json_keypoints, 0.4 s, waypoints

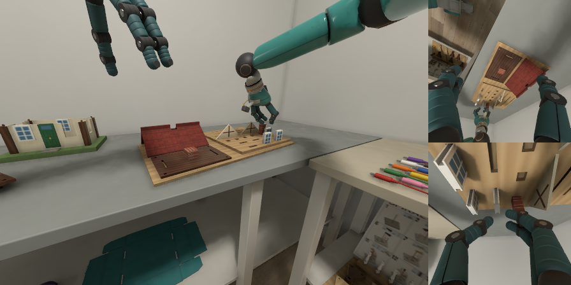R 414 -642 92, -11 -59 -80, 98 -22 3, 20, tips 0 -20 145, 12 18 146, -12 18 146. L 440 -160 238, 4 -25 -97, 99 17 0, 126, tips 0 75 145, 12 -74 147, -12 -74 147. Base. Head -46 18. Camera 159 -67 186, 66 -68 -31, -72 -70 0
{"right": {"points": [426.5, -571.6, 187.6, 393.8, -637.9, 91.0, 433.3, -646.7, 92.1], "thumb": [0.0, -19.5, 145.1], "index": [11.5, 17.8, 146.3], "middle": [-11.5, 18.3, 146.5]}, "left": {"points": [435.0, -129.8, 354.5, 512.4, -147.6, 238.6, 368.4, -171.9, 238.2], "thumb": [0.0, 75.1, 145.4], "index": [11.5, -74.0, 146.6], "middle": [-11.5, -74.0, 146.6]}, "base": [0.0, 0.0, 0.000], "head": [-0.800, 0.314]}

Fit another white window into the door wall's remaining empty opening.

{"right": {"points": [421.4, -570.4, 149.7, 389.2, -637.6, 53.5, 429.0, -646.1, 54.7], "index": [11.5, 18.0, 146.2], "middle": [-11.5, 18.7, 146.9]}, "left": {"points": [435.4, -129.7, 354.6, 512.8, -147.5, 238.7, 368.7, -171.8, 238.3]}}
